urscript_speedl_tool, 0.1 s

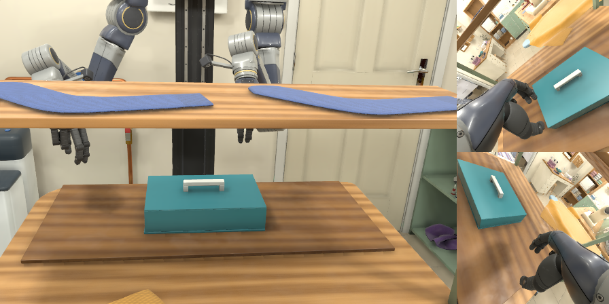R -358 390 980, 0 100 0, 66 0 -75, 59, tips 15 10 125, 24 83 126, 6 84 126, -10 41 66, -21 39 59. L 48 348 1054, 2 100 -1, -14 1 99, 47, tips 15 -16 124, 24 -78 126, 6 -77 125, -10 -41 66, -21 -39 60. Base. Camera 541, 1 35 93, 100 -4 0

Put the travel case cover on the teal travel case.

halt
